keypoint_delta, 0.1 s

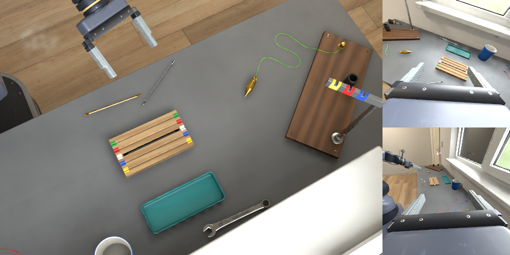R -574 797 104, 96 25 16, 20 -14 -97, 110. L -67 925 486, 59 47 -66, -70 -11 -70, 110. Camera 1908, 6 94 33, 100 -7 0

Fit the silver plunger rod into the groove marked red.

R500500500 L502508487532507512499517538
